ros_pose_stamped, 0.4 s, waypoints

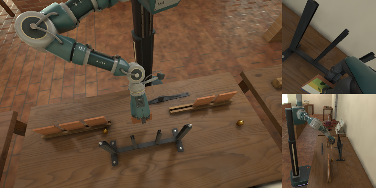R 425 -285 151, 0 -1 -100, 95 -30 0, 4, tips 14 36 125, 24 54 126, 5 55 126, -9 40 59, -21 39 53. Base. Camera 639 -394 775, -45 21 -87, 48 88 -3
pose: {position: {x: 0.4251, y: -0.2849, z: 0.1507}, orientation: {x: 0.806, y: 0.591, z: -0.002, w: 0.003}}
gripper: {position: 0.0038}
thumb: {thumb_x: 0.0144, thumb_y: 0.0355, thumb_z: 0.1246}
index: {index_x: 0.0237, index_y: 0.0540, index_z: 0.1260}
middle: {middle_x: 0.0055, middle_y: 0.0547, middle_z: 0.1257}
ring: {ring_x: -0.0093, ring_y: 0.0399, ring_z: 0.0586}
little: {little_x: -0.0209, little_y: 0.0390, little_z: 0.0534}
base: {forward: 0.0000, left: 0.0000, turn_left: 0.000}

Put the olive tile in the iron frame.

pose: {position: {x: 0.4299, y: -0.2994, z: 0.2509}, orientation: {x: 0.806, y: 0.592, z: -0.003, w: 0.004}}
gripper: {position: 0.0000}
thumb: {thumb_x: 0.0169, thumb_y: 0.0540, thumb_z: 0.1183}
index: {index_x: 0.0211, index_y: 0.0441, index_z: 0.1222}
middle: {middle_x: 0.0054, middle_y: 0.0468, middle_z: 0.1215}
ring: {ring_x: -0.0104, ring_y: 0.0410, ring_z: 0.0575}
little: {little_x: -0.0206, little_y: 0.0394, little_z: 0.0528}
base: {forward: 0.0003, left: 0.0002, turn_left: 0.000}
